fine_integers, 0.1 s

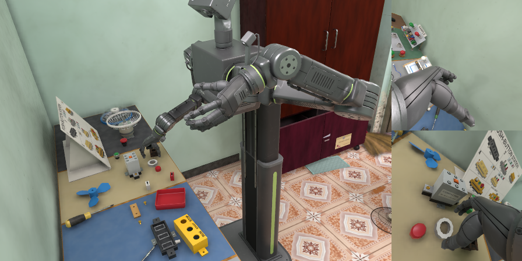R 336 -269 55, 0 0 -100, 87 -50 0, 64, tips 13 0 104, 20 76 106, 6 77 105, -9 33 55, -18 32 50. L 354 437 615, 73 -65 -22, -57 -75 34, 81, tips 13 10 103, 18 -89 104, 3 -89 105, -11 -90 102, -24 -88 86. Base. Camera 572 1008 891, -31 -81 -49, -91 40 -9
33573,-26905,5522,27196,15680,-63,6401,1291,-9,10444,2007,7563,10625,559,7740,10511,-858,3332,5550,-1771,3232,5003,35430,43685,61504,20094,-3781,14057,8060,1264,1029,10332,1776,-8899,10427,330,-8948,10526,-1057,-9013,10209,-2363,-8788,8574,0,0,0

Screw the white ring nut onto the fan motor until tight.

33618,-26937,4316,27200,15681,-45,6080,1288,374,10439,2004,7714,10566,559,7535,10515,-862,3337,5516,-1742,3232,5004,35447,43698,61501,20097,-3788,14061,8060,1264,1029,10332,1775,-8898,10428,330,-8947,10526,-1057,-9014,10208,-2363,-8787,8574,1,6,0
